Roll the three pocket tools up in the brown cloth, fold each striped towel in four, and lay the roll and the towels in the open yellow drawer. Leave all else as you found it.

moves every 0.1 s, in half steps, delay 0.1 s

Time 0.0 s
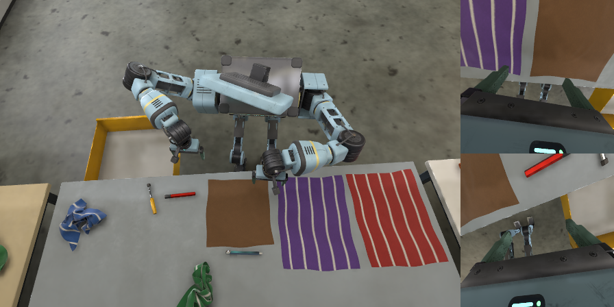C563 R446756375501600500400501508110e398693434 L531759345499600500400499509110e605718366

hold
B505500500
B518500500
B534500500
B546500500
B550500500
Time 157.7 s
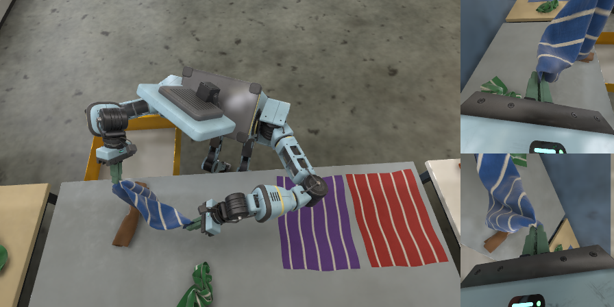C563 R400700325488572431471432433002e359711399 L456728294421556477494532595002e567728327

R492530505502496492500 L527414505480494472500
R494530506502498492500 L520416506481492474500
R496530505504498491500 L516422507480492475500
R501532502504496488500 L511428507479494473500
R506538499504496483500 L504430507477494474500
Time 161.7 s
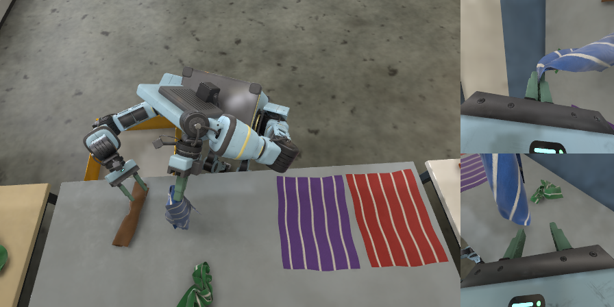C563 R407734324554558439441474423052e345749411 L458671302473559424519581555002e534686343

R488528515495496465500 L497480502
R488530515495496465500 L497478502
R488528515496496467500 L494478501
R488526515496496467500 L494480501
R490522514496496467503 L496482500
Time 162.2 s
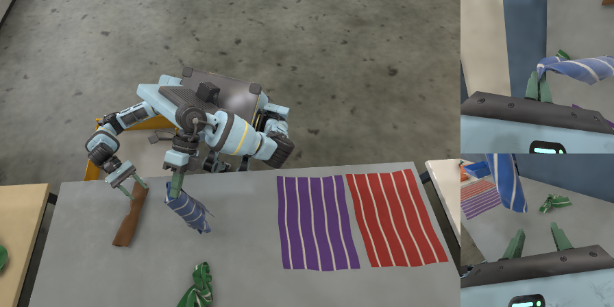C563 R404741328571535439439490422052e342763424 L457665303473559424519581555002e530683346

R494516509496496467500 L497486502
R496508505496496472500 L498490501
R499504503498498485500
hold
hold
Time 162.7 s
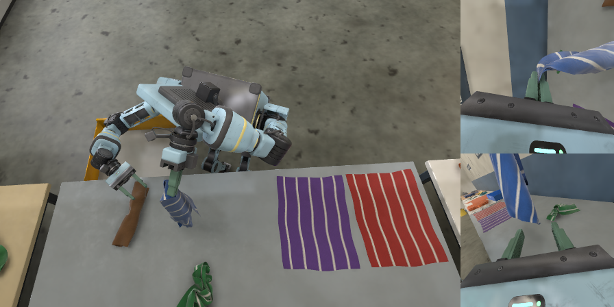C563 R403743330578519441440500420055e343770429 L456663303473559424519581555002e529682347

R500500500
hold
hold
hold
hold
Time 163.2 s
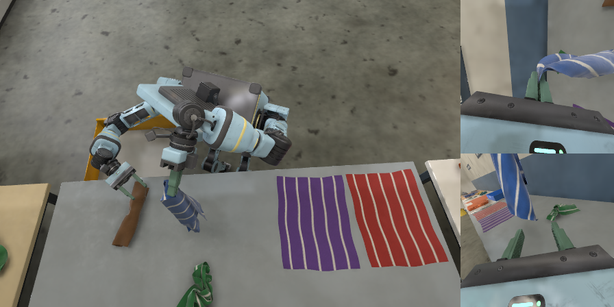C563 R403743330578519441440500420055e343770429 L456663303473559424519581555002e529682347

hold
hold
hold
hold
hold
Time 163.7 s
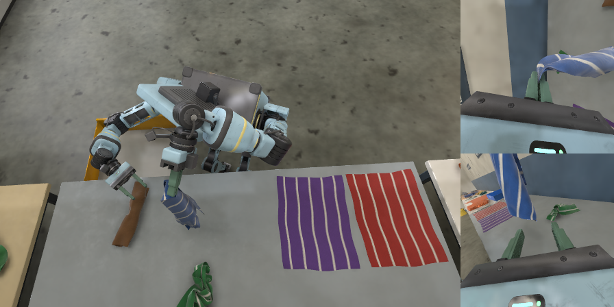C563 R403743330578519441440500420055e343770429 L456663303473559424519581555002e529682347

hold
hold
hold
hold
hold
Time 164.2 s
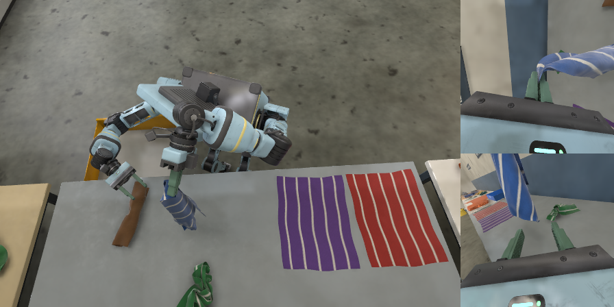C563 R403743330578519441440500420055e343770429 L456663303473559424519581555002e529682347

hold
hold
hold
hold
hold
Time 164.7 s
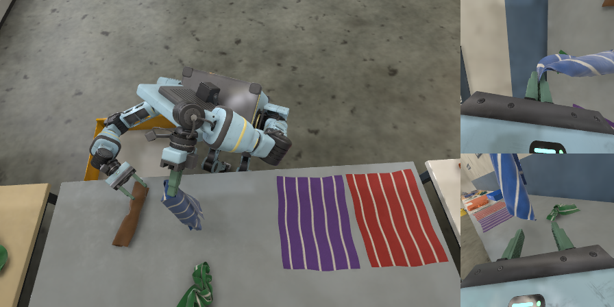C563 R403743330578519441440500420055e343770429 L456663303473559424519581555002e529682347

hold
hold
hold
hold
hold
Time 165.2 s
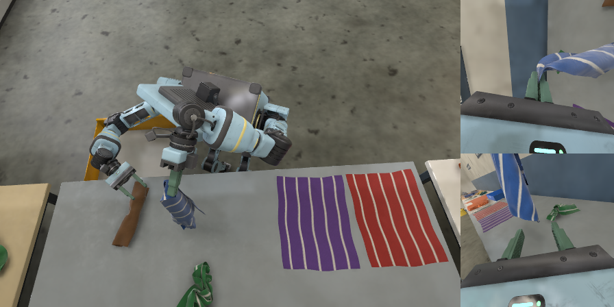C563 R403743330578519441440500420055e343770429 L456663303473559424519581555002e529682347

hold
hold
hold
hold
hold
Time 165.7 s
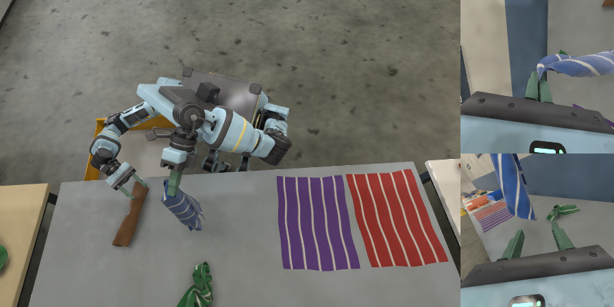C563 R403743330578519441440500420055e343770429 L456663303473559424519581555002e529682347

hold
hold
hold
hold
hold
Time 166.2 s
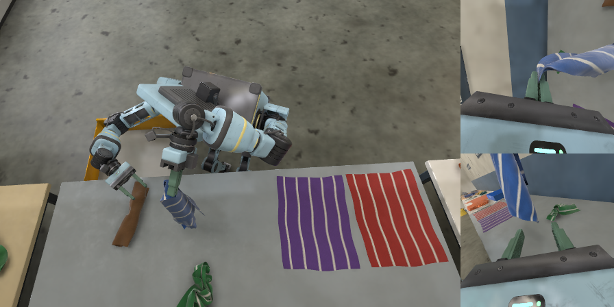C563 R403743330578519441440500420055e343770429 L456663303473559424519581555002e529682347

hold
hold
hold
hold
hold
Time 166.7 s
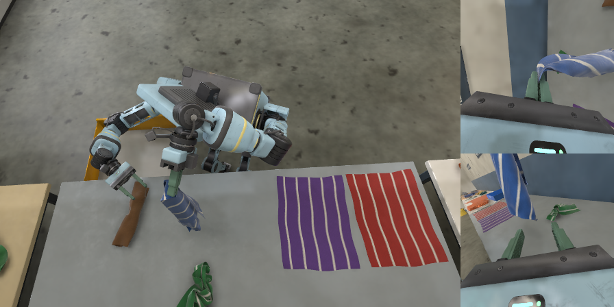C563 R403743330578519441440500420055e343770429 L456663303473559424519581555002e529682347

hold
hold
hold
hold
hold
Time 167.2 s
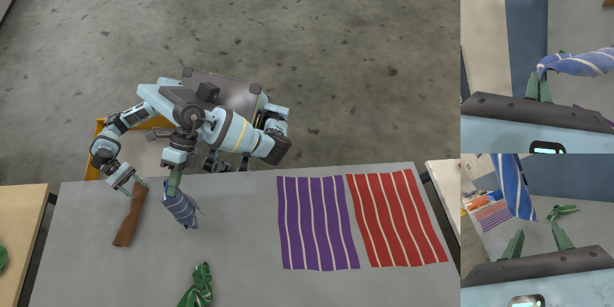C563 R403743330578519441440500420055e343770429 L456663303473559424519581555002e529682347

hold
hold
hold
hold
hold
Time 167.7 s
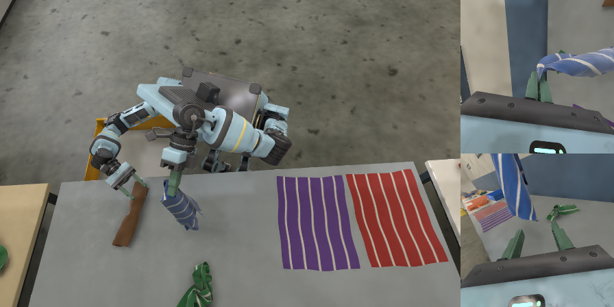C563 R403743330578519441440500420055e343770429 L456663303473559424519581555002e529682347

hold
hold
hold
hold
hold
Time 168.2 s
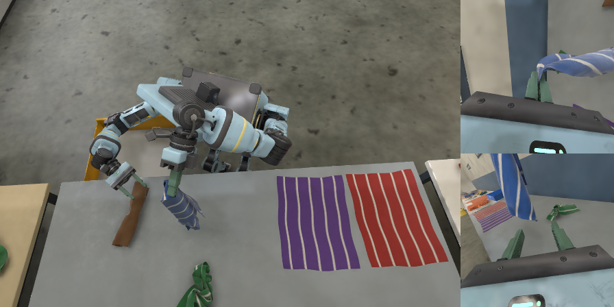C563 R403743330578519441440500420055e343770429 L456663303473559424519581555002e529682347

hold
hold
hold
hold
hold
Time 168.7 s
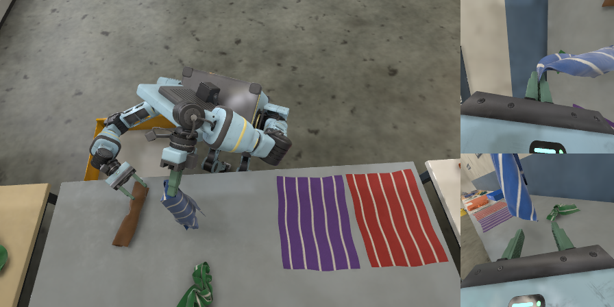C563 R403743330578519441440500420055e343770429 L456663303473559424519581555002e529682347

hold
hold
hold
hold
hold
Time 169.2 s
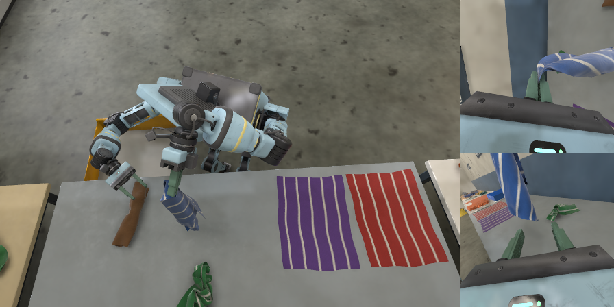C563 R403743330578519441440500420055e343770429 L456663303473559424519581555002e529682347

hold
hold
hold
hold
hold
hold
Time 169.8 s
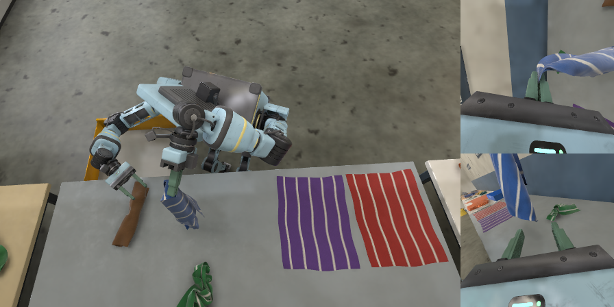C563 R403743330578519441440500420055e343770429 L456663303473559424519581555002e529682347

hold
hold
hold
hold
hold
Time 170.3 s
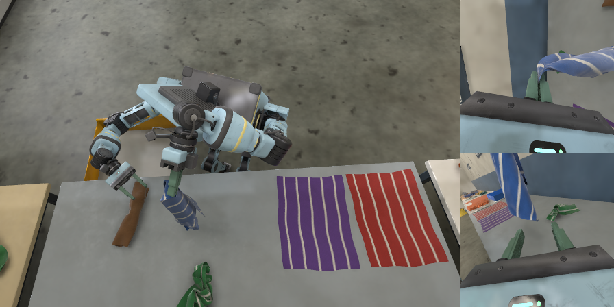C563 R403743330578519441440500420055e343770429 L456663303473559424519581555002e529682347

hold
hold
hold
hold
hold
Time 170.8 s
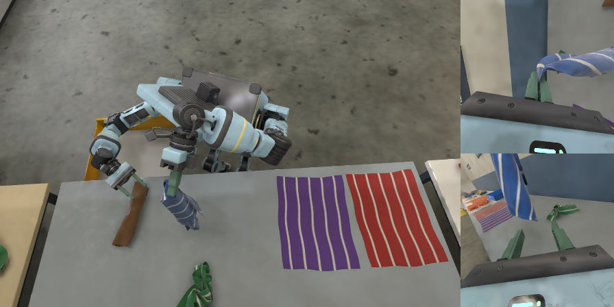C563 R403743330578519441440500420055e343770429 L456663303473559424519581555002e529682347

hold
hold
hold
hold
L497500499498512501500
L494500499498522501500
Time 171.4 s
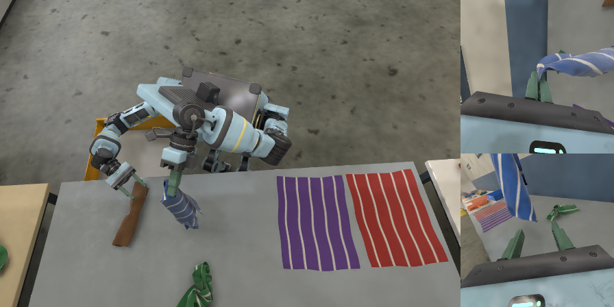C563 R403743330578519441440500420055e343770429 L456663303470558424521581554002e530683347

L496500498500526500500e511522476
L493502497500528500500
L492502495500528500500
L493500497500526500500
L492500498500526500500
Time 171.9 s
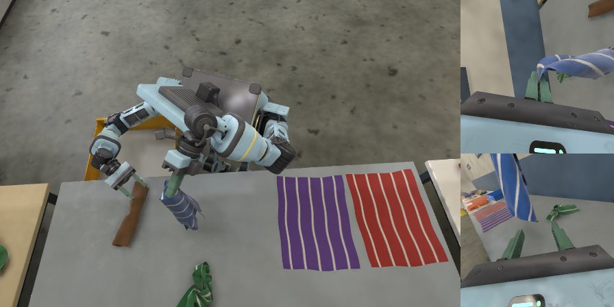C563 R403743330578519441440500420055e343770429 L454663302453558434534581547002e533688341

L492500498500528500500
L492500495500528500500
L494500494500526500500
L493500497500526500500
L492500498500526500500
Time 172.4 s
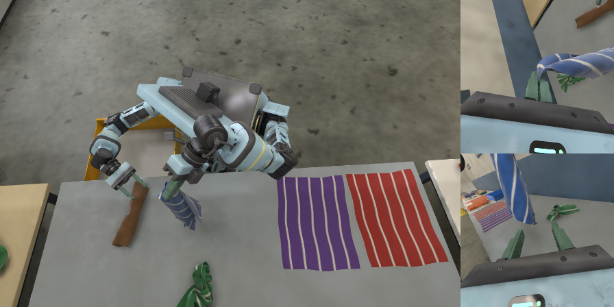C563 R403743330578519441440500420055e343770429 L452663301438558447544581537002e534692338

L493500497500526500500
L494502499500528500500
L494502499500528500500
L494500499500526500500
L494500499500526500500
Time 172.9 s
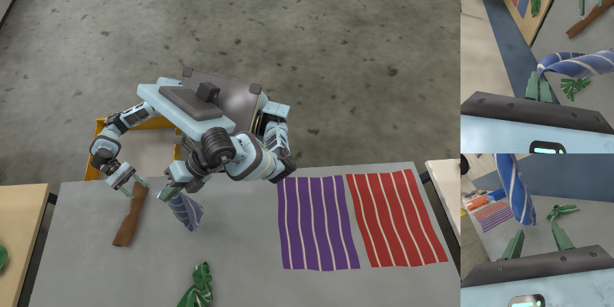C563 R403743330578519441440500420055e343770429 L451663301427558464552581525002e533695336

L496500500500526500500
L497500502500526500500
L498500504500526500500
L498500501500516500500
hold
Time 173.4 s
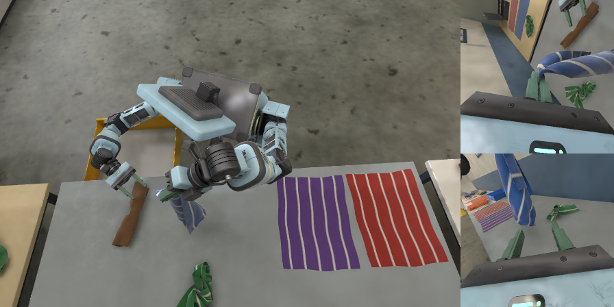C563 R403743330578519441440500420055e343770429 L450663301421558481556581513002e530695336

hold
L501500502
hold
hold
hold
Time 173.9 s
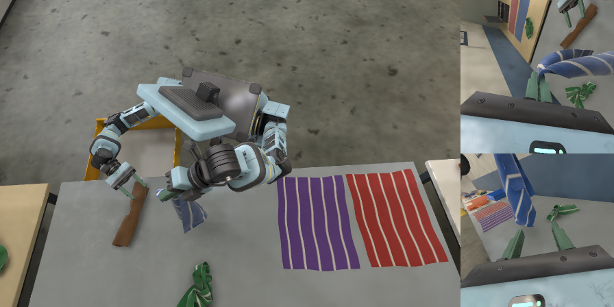C563 R403743330578519441440500420055e343770429 L450663301421558481556581513002e530695336

hold
hold
hold
hold
hold
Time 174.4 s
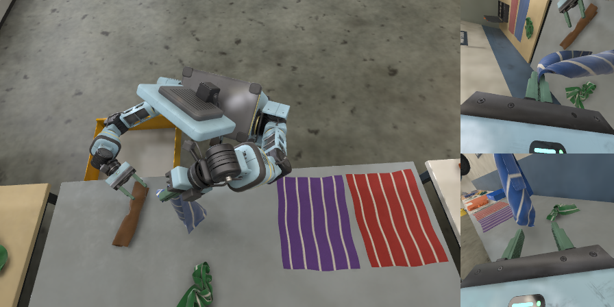C563 R403743330578519441440500420055e343770429 L450663301421558481556581513002e530695336

hold
hold
hold
hold
hold
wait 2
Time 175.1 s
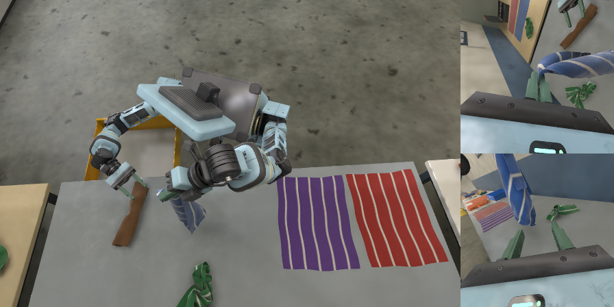C563 R403743330578519441440500420055e343770429 L450663301421558481556581513002e530695336

hold
hold
hold
hold
hold
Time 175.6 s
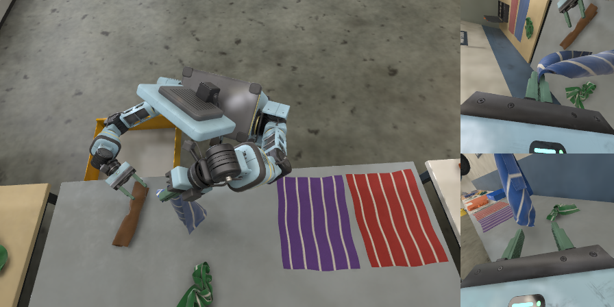C563 R403743330578519441440500420055e343770429 L450663301421558481556581513002e530695336

hold
hold
R506498494500492500500 L499500506500508500500
R513496487500482500500 L497500511500516500500
R518494477500480500500 L497500511500520500500
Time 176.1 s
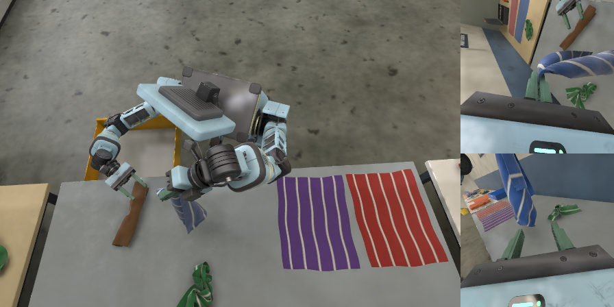C563 R404743329582519446445500417055e344771424 L450663303420558485557581510002e529695336

R521492470500480500500e519496441 L497500514500520500500
R524488466500480500500 L497500518500520500500
R526488462500480500500 L498500520500520500500
R527490460502480499500 L498500520500518500500
R528488459502480499500 L497500521500518500500
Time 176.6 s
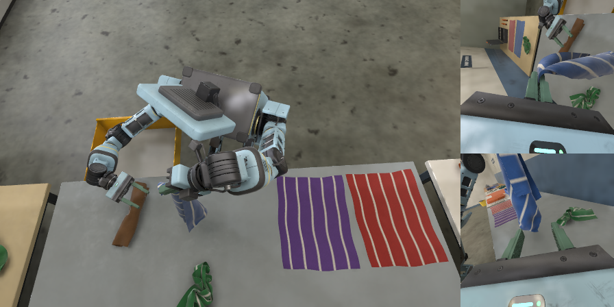C563 R410740319591519462462500408055e351769406 L449663307419558500558581499002e526695337

R528486461500480500500 L497500521500520500500
R526486462500480500503 L498500520500520500500
R523490465500480500500 L498500520500518500500
R523492469500480500500 L497500518500520500500
R518492477499480498500 L500500514500520500500
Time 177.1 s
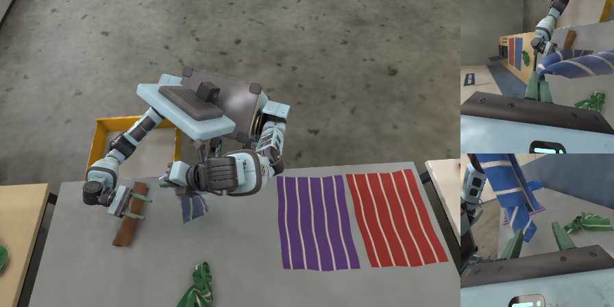C563 R417737310596520481481501402058e363763389 L449663312420558515557581489002e523694338

R514492484499482498500 L500500512500518500500
R506496491500490500500 L501500509500510500500
hold
L500500500
hold
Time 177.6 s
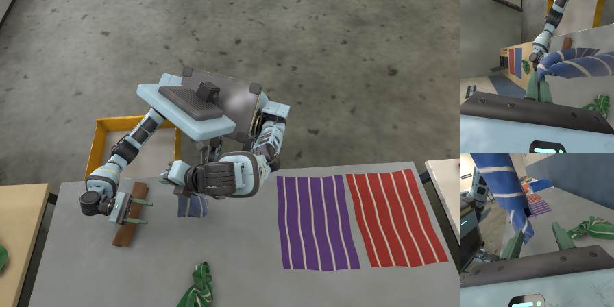C563 R419735307598519489489500401058e367759383 L449663314421558521556581485002e521693340

hold
hold
hold
hold
hold
